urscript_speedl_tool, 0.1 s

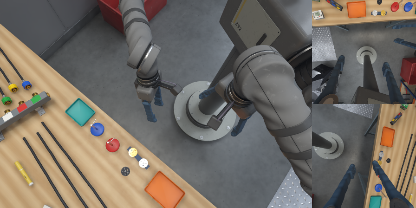R -5 714 208, 12 94 -32, -34 -26 -90, 57. L 184 580 162, 0 100 0, -60 0 80, 124. Camera 915, 0 95 31, 100 0 0

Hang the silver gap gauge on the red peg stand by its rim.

speedl(in_tool([-0.004, 0.170, 0.221, -0.24, 0.27, 1.21]), a=5) # right
rq_move(159) # right
speedl(in_tool([0.000, 0.000, 0.000, 0.00, 0.00, 0.00]), a=5) # left
rq_move(0) # left
